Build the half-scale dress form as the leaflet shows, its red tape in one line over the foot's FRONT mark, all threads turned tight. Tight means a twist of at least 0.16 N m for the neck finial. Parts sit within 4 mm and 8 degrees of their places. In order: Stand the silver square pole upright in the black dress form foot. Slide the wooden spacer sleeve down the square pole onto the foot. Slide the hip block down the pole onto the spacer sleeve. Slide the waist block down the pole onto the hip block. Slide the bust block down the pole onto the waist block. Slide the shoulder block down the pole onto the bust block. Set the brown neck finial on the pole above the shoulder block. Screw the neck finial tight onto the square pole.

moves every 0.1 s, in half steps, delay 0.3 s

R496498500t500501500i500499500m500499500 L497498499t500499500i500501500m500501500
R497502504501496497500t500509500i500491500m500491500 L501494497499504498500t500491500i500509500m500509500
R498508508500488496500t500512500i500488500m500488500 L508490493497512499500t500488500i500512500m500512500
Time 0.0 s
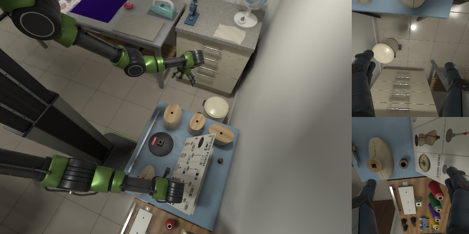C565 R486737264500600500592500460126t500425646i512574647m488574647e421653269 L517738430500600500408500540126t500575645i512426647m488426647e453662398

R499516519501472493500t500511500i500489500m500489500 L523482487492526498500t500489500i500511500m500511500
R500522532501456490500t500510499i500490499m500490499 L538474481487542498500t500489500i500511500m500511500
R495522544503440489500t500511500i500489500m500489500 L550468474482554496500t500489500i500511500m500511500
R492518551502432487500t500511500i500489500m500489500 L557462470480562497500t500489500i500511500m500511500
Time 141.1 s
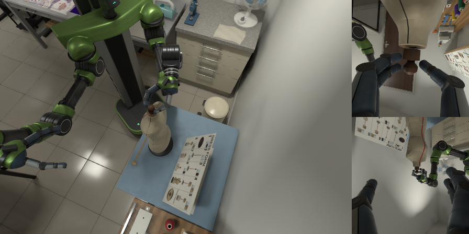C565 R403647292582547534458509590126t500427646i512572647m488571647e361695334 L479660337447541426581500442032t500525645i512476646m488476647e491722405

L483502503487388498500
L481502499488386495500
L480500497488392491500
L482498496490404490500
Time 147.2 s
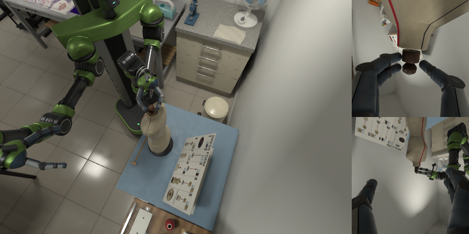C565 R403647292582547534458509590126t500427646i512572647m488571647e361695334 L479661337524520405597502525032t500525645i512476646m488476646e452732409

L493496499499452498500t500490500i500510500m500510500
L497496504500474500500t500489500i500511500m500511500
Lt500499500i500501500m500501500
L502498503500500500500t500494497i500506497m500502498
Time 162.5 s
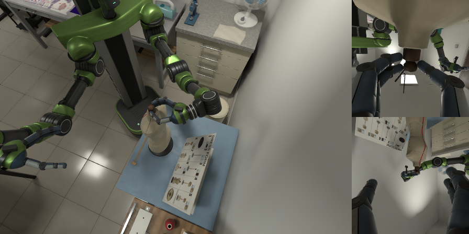C565 R403647292582547534458509590126t500427646i512572647m488571647e361695334 L481661335407520529470500405026t500521643i512477646m488480646e508687408

L500500516500442500500t500500501m500498500
L498498517498430501500t500502501i500499500m500497500
L495498519498416501500t500503502m500497501
L492498518498404501500m500497501
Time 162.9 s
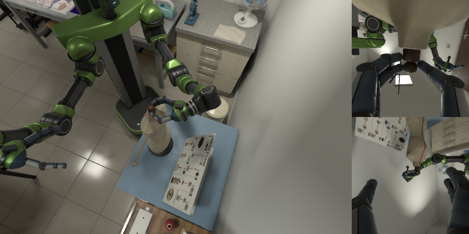C565 R403647291582547534458509590126t500427646i512572647m488571647e361695334 L481661335404522517483500401026t500521643i512477646m488480646e509700408

L488496520498394501500t500503502
L487496519498390501500i500499500
L487494517497390502500t500501500
L487494514497392502500
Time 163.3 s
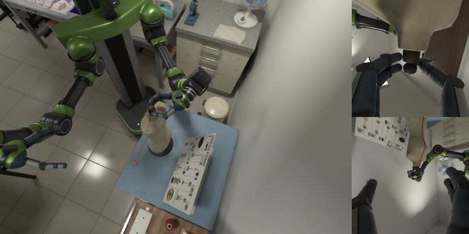C565 R403647292582547534458509590126t500427646i512572647m488571647e361695334 L481662336407522472529500404030t500524645i512477646m488477646e508722411

L486494512498396501500
L485496511500398500500
L484498509501400502500
L484500504501400502500
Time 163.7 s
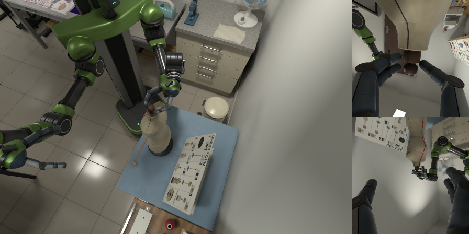C565 R403647292582547534458509590126t500427646i512572647m488571647e361695334 L479662337441521422580499440033t500525645i512476646m488476647e493734410

L482500501502396499500
L481500499503392498500
L480498497503392498500
L482496496501398497500
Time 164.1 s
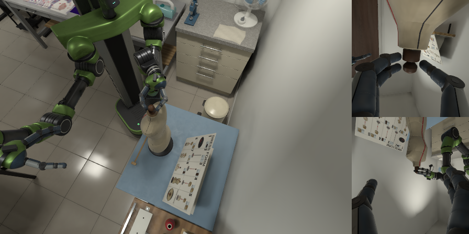C565 R403647292582547534458509590126t500427646i512572647m488571647e361695334 L479661337494520402600501494033t500525645i512476646m488476647e465735408

L484496495501412497500
L489496497501426497500t500499500m500502500
L493496499499450498500t500491500i500509500m500510500
L498496501500472500500t500489500i500511500m500511500
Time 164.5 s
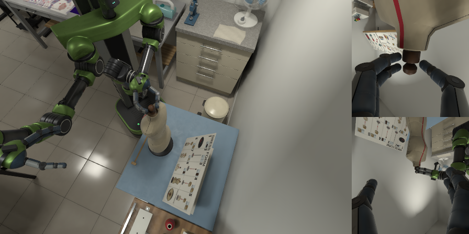C565 R403647292582547534458509590126t500427646i512572647m488571647e361695334 L478662337551521416585501552033t500525645i512476646m488476647e445728409

Lt500495500i500504500m500501500
Lt500495497i500503498m500503498
L501498506500514500500t500486493i500510496m500510495
L504498507500532500500t500482491i500514494m500515494
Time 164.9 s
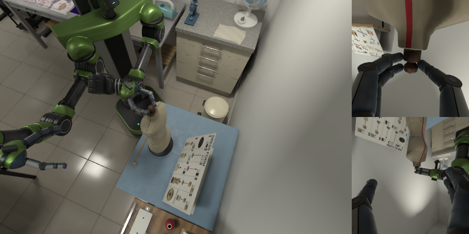C565 R403647291582547534458509590126t500427646i512572647m488571647e361695334 L477661336576520438563500578022t500520646i512480647m488482647e440718407

L506498510500556500500t500486494i500512496m500511496
L510498513500572500500t500485494i500514495m500513495
L512500514500588500500t500483493i500516494m500515494
L514498513499600498500t500482492i500517493m500517493
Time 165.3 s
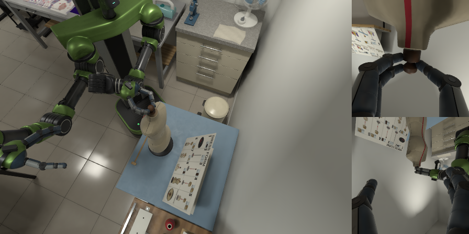C565 R403647291582547534458509590126t500427646i512572647m488571647e361695334 L477661336573521434567500574019t500518644i512480646m488482646e440720407

L515498510499606498500
L517498509498606497500m500516494
L516498507498602497500
L516498507499600498500
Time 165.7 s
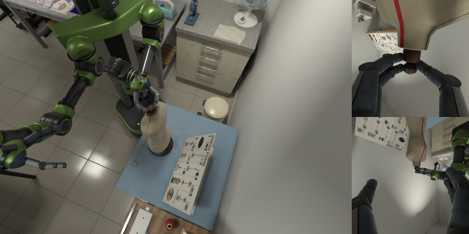C565 R403647292582547534458509590126t500427646i512572647m488571647e361695334 L478661337535521409593501536019t500517643i512480646m488483646e449731409

L515498506501600497500
L514498504502602499500
L514498501502606499500
L517498497501612502500
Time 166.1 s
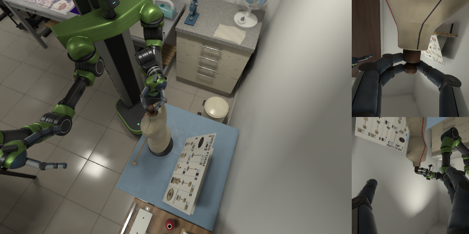C565 R403647291582547534458509590126t500427646i512572647m488571647e361695334 L479661337478520405597500477019t500517643i512480646m488483646e473735408

L518498495501614502500
L517498490501612502500
L515498489499606503500
L512498489499594503500
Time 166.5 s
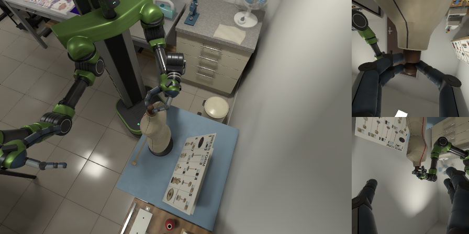C565 R403647292582547534458509590126t500427646i512572647m488571647e361695334 L479661337428522435567499426019t500517643i512480646m488483646e499731411

L508498491499584503500
L505496493498568501500
L501496497498556501500
L500496500498540501500t500490497i500510497m500509497
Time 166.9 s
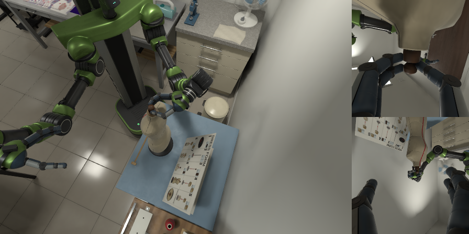C565 R403647291582547534458509590126t500427646i512572647m488571647e361695334 L480661336403522490510501401019t500517643i512481646m488483646e509715410

L499496503498524501500t500499500i500501500m500501500
Lt500501500i500499500m500499500
Lt500502500i500497500m500497500
Lt500502500
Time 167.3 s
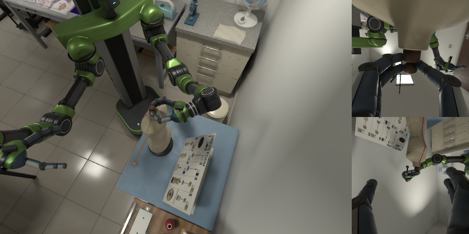C565 R403647291582547534458509590126t500427646i512572647m488571647e361695334 L481661335405521525474501403019t500517643i512480646m488483646e508693407

hold
hold
Lt500500499
Lt500500499
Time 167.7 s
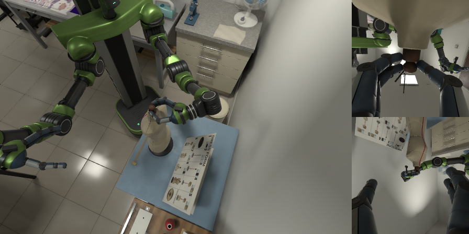C565 R403647292582547534458509590126t500427646i512572647m488571647e361695334 L481661335407521529470500405025t500520644i512477646m488480646e507687408

L499500507
Li500501500
hold
hold
L499498507500486500500
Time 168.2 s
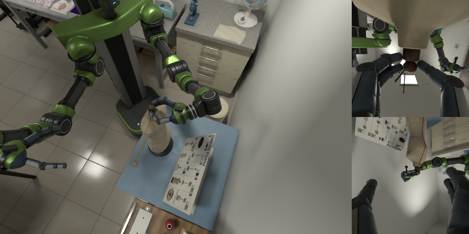C565 R403647292582547534458509590126t500427646i512572647m488571647e361695334 L481661335407521529470500405026t500521643i512477646m488479646e507688408

L500498509500472500500
L500500512500454500500
L499500514500442500500
L498500517500430500500t500501501i500499500m500498500
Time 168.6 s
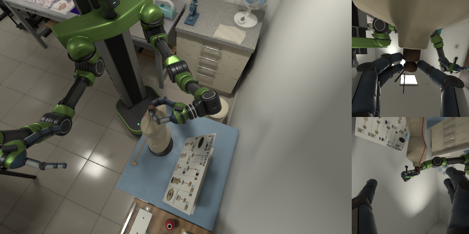C565 R403647292582547534458509590126t500427646i512572647m488571647e361695334 L481661335406521528472500404026t500521643i512478646m488479646e508689407

L496498518498416501500t500503501m500497500
L493496520498404501500
L488496520497394499500t500502501i500499500
L487496519497390499500
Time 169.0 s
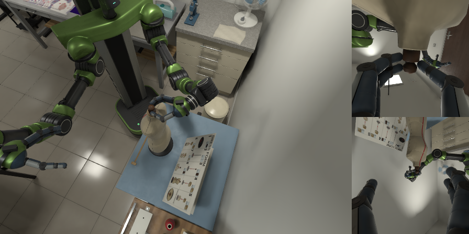C565 R403647292582547534458509590126t500427646i512572647m488571647e361695334 L481662336402522498502501400026t500521643i512478646m488479646e509711409

L487494517497390499500t500501501
L487494514497394502500m500499501
L486494512498398501500i500499501
L487498510498400501500t500501500
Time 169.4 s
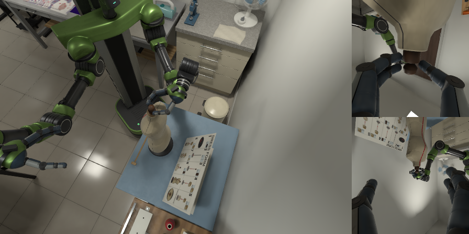C565 R403647292582547534458509590126t500427646i512572647m488571647e361695334 L480662337420522444558500418031t500524645i512477646m488477646e503730412

L483498507500400500500
L482500505501400502500
L480500502503396501500
L481500499503390501500
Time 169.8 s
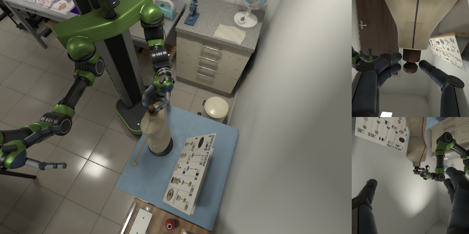C565 R403647292582547534458509590126t500427646i512572647m488571647e361695334 L479661337466520408594500465032t500525645i512476647m488476647e480735408

L480498497503392498500
L482496496503398496500
L484496495501412497500
L489496497501426497500t500499501i500503500m500502500
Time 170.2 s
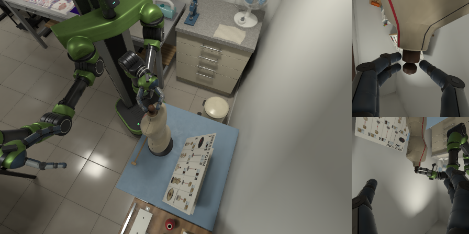C565 R403647292582547534458509590126t500427646i512572647m488571647e361695334 L478662337523521405597502524033t500526645i512475647m488476647e453733409

L493496499499450498500t500491501i500511500m500511500
L498496501499472498500t500497499i500504499m500504499
Lt500488496i500510497m500510497
L500498504500498500500t500481491i500515494m500513494
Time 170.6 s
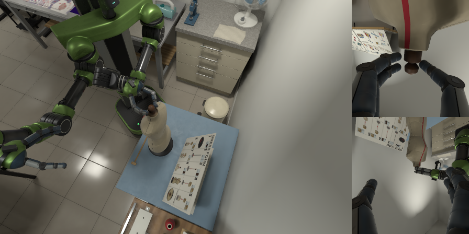C565 R403647291582547534458509590126t500427646i512572647m488571647e361695334 L477662336569521430571500570033t500525645i512476647m488476647e441722408

L501498506501514502500t500478490i500518493m500516494
L504498507501532502500t500485494i500514495m500511496
L506498510500554500500t500484493i500516494m500513495
L510498513500572500500t500482493i500518493m500515494
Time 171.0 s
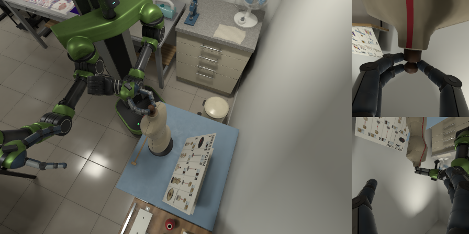C565 R403647292582547534458509590126t500427646i512572647m488571647e361695334 L477661336577520439562500578020t500520644i512481646m488483645e440718407

L512498514499588498500t500480492i500520493m500517494
L516498512499602498500
L516498512499606498500
L517498509501604497500i500519492m500517493
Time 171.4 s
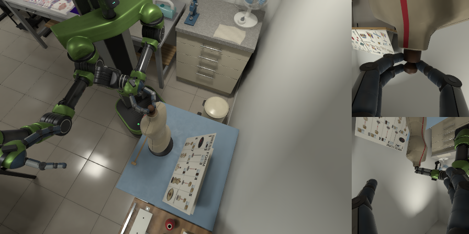C565 R403647292582547534458509590126t500427646i512572647m488571647e361695334 L477661337558521422580501560019t500518644i512481646m488483645e443726408

L514498508500602496500
L515498506501600497500
L514498504499600498500
L515498503500602500500
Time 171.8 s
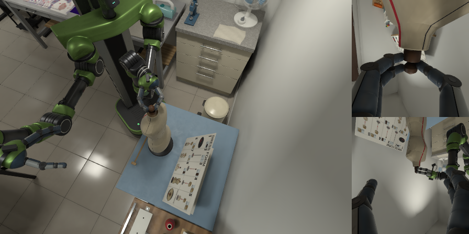C565 R403647292582547534458509590126t500427646i512572647m488571647e361695334 L478661337505521402600501505018t500518644i512482647m488484646e460734408

L516498500500606500500
L517498497500612500500
L518498495501614502500
L518498492501612502500
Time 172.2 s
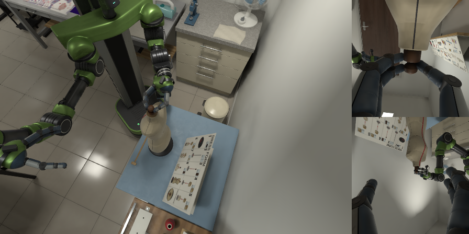C565 R403647292582547534458509590126t500427646i512572647m488571647e361695334 L479661337451521415587499450018t500518644i512482646m488484646e487734409

L515498489499606503500
L512498489499594503500
L507498492499584503500
L503496494498568501500
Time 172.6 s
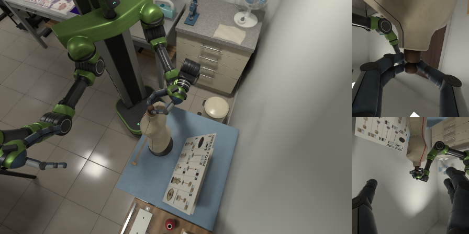C565 R403647292582547534458509590126t500427646i512572647m488571647e361695334 L480661337410522462539500408018t500518644i512482646m488484646e506725412

L502496495498556501500
L500496500498540501500t500489496i500511496m500510496
L499496503498524501500t500499500i500501500m500501500
Lt500501500i500499500m500499500
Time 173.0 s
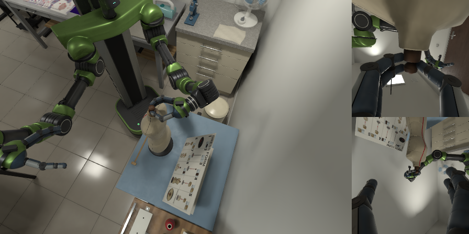C565 R403647291582547534458509590126t500427646i512572647m488571647e361695334 L481661336403521512488501401018t500518644i512482646m488484646e509703408

Lt500502500i500498500m500497500
Lt500503500i500497500m500497500
hold
hold
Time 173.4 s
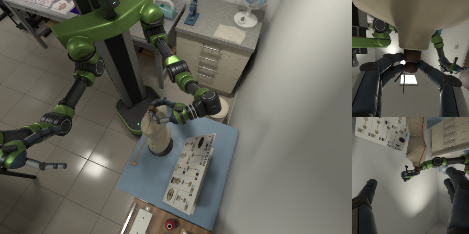C565 R403647291582547534458509590126t500427646i512572647m488571647e361695334 L481661335407521530470500405021t500520644i512480647m488482646e507687408

hold
Li500498500m500497500
Lt500501501
Lt500502501m500497500
Lt500502501m500498500
hold
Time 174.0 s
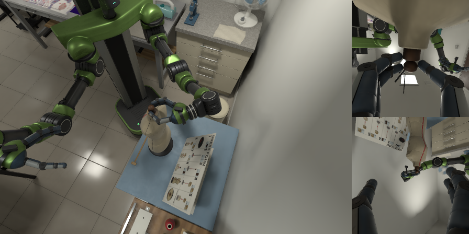C565 R403647292582547534458509590126t500427646i512572647m488571647e361695334 L481661335407521529470500405027t500523644i512477647m488479646e507687408

Lt500501500
L499500507500498500500t500501500m500499500
L499500507500488500500
L500500509500474500500
L502502512500460500500
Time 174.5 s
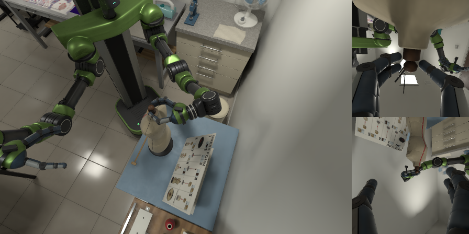C565 R403647292582547534458509590126t500427646i512572647m488571647e361695334 L481661335407521529470500405032t500525645i512476647m488476646e507687408

L500500516500444500500
L498500517498432501500
L495498519498418501500
L493498520498406501500
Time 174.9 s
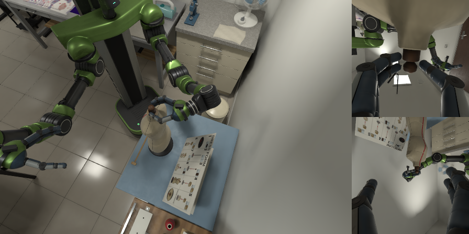C565 R403647291582547534458509590126t500427646i512572647m488571647e361695334 L481662335403522514485500401033t500525645i512476647m488475646e509699408

L490496519498398501500
L487496519498392501500
L487494517498390501500
L488494516498392501500
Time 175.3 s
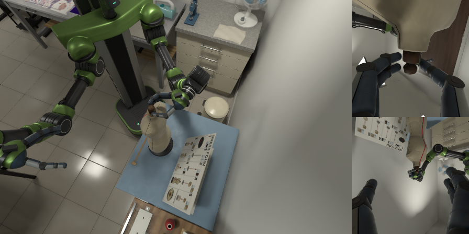C565 R403647292582547534458509590126t500427646i512572647m488571647e361695334 L480662336408522467534500406033t500525645i512476647m488475646e508721411

L487494514498396501500
L487496510500398500500
L483498507500400500500
L482500505502400499500
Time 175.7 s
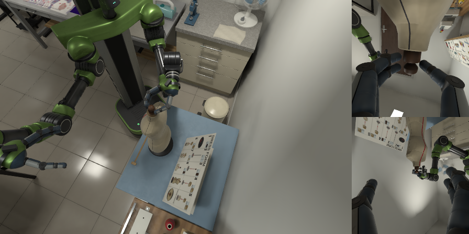C565 R403647292582547534458509590126t500427646i512572647m488571647e361695334 L479662337445521419583500444033t500525645i512476647m488475646e494733411

L481500504502396499500
L482500501502392499500
L480498497502392499500
L482496496501396497500
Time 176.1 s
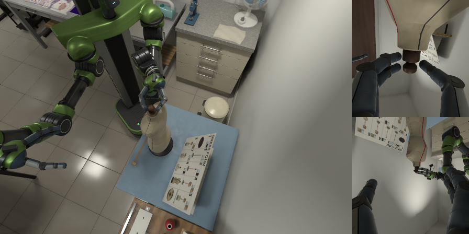C565 R403647292582547534458509590126t500427646i512572647m488571647e361695334 L479662337498520402600501498033t500525645i512476647m488475646e467735408

L484496495501408497500
L488496495501424497500
L492496498501446497500t500492500i500509500m500508500
L497496502502468499500t500489500i500511500m500511500
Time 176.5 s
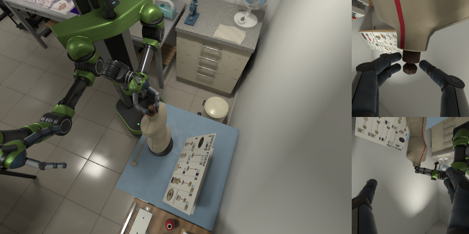C565 R403647292582547534458509590126t500427646i512572647m488571647e361695334 L478662337554521419583501555033t500525645i512475647m488475646e445729409

L499498503t500498500i500503499m500501500
Lt500492497i500507497m500505498
L502498503500510500500t500484492i500514494m500510496
L504498507500528500500t500478489i500519492m500516493
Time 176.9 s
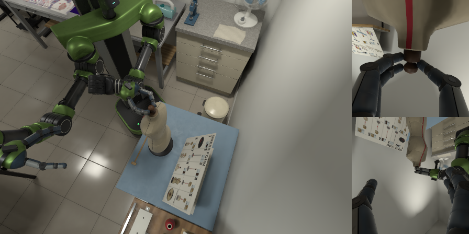C565 R403647291582547534458509590126t500427646i512572647m488571647e361695334 L477661337576520439563500578022t500520646i512480648m488482647e440719407

L506498510500550500500m500514494
L507498512500570500500t500479491i500521492m500516494
L512498514500586500500
L514498513500598500500t500480492
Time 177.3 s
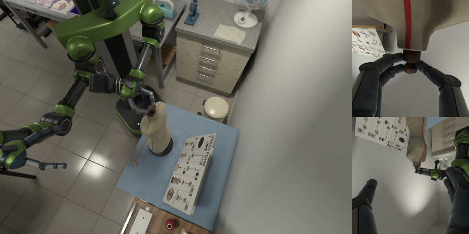C565 R403647291582547534458509590126t500427646i512572647m488571647e361695334 L477662336571521433569500573019t500518644i512480646m488483645e441720407

L516498512499606498500
L515498510499606498500
L514498508499602498500
L513498507499600498500
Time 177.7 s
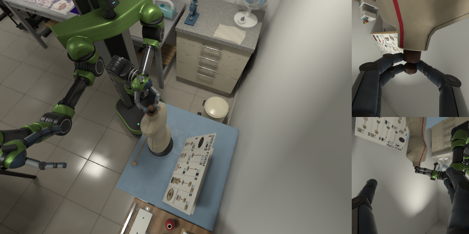C565 R403647292582547534458509590126t500427646i512572647m488571647e361695334 L478662337530522407595501531019t500517644i512481646m488483645e448730409

L514498504499600498500
L515498503499602498500
L517498502500606500500
L518498499501610502500
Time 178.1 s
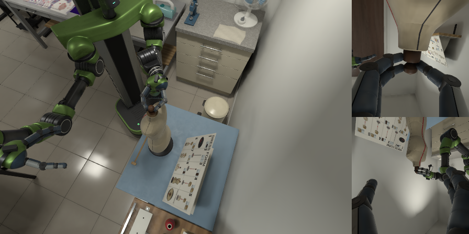C565 R403647292582547534458509590126t500427646i512572647m488571647e361695334 L479662337473521406596500473019t500518644i512481646m488483645e472735408

L518498495501612502500
L517498493501612502500
L515498489501608502500
L512498489499598503500
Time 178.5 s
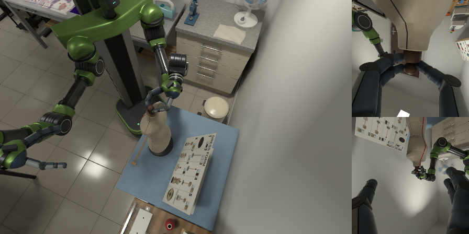C565 R403647292582547534458509590126t500427646i512572647m488571647e361695334 L479662337424522438563499422019t500518644i512481646m488483645e498732411

L508498491499586503500
L505498493499572503500
L503498496498558501500
L500496500498544501500t500487495i500514495m500510496
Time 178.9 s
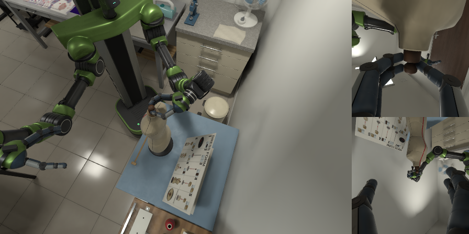C565 R403647291582547534458509590126t500427646i512572647m488571647e361695334 L480662336403522494507501400019t500518644i512481646m488483645e509716410

L499496503498526501500t500497499i500503499m500503499
Lt500501500i500499500m500499500
Lt500502500i500498500m500498500
Lt500503500i500497500m500497500
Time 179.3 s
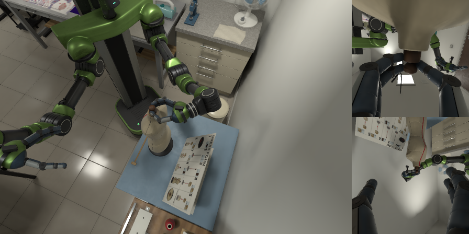C565 R403647291582547534458509590126t500427646i512572647m488571647e361695334 L481662335406521526473501404019t500518644i512481646m488483645e508694408

Lm500497500
Li500498500
L500500504m500499500
hold
